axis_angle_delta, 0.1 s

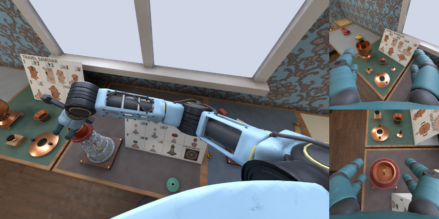R 454 226 308, 33 56 -76, 86 -50 0, 80, tips 19 -48 131, 19 48 131, -19 48 131, -19 -48 131. L 470 501 508, 91 16 -38, 17 -98 0, 112, tips 19 66 131, 19 -66 131, -19 -66 131, -19 66 131. Base. Head -18 54. Camera 123 -19 723, 56 -18 -81, -31 -95 0

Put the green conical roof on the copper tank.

right position: -1.7 -2.9 2.3; rotation: 0.10 -0.02 0.99 4.1; gripper: 7.7; thumb: 0.0 0.1 0.0; index: 0.0 -0.1 0.0; middle: 0.0 -0.1 0.0; ring: 0.0 0.1 0.0
left position: 0.0 0.0 0.0; rotation: 0.92 0.07 0.39 0.1; index: 0.0 0.0 0.0; middle: 0.0 0.0 0.0; ring: 0.0 0.0 0.0
base: 0.0 0.0 0.0
head: 0.0 -0.1
